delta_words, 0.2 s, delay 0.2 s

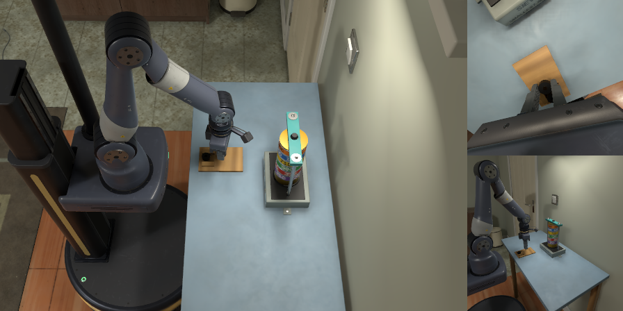R -26 1227 796, 1 100 0, -20 0 -98, 25. Base. Camera 1284, 1 84 54, 100 -1 0

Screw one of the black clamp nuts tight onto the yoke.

R right 11 up 99 near 8 cw 1 close 9 B500500500
